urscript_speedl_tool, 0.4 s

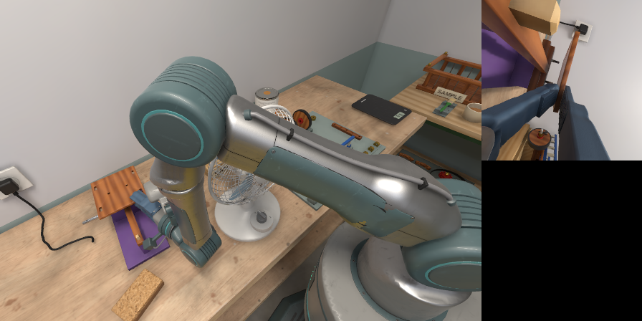R -316 536 409, -80 1 60, -1 -100 0, 7. Base. Camera 658, -3 70 71, 100 4 0

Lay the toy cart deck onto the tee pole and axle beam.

speedl(in_tool([0.002, -0.013, -0.010, -0.01, 0.02, 0.01]), a=5)
rq_move(255)
set_base([0.000, 0.000, 0.000])
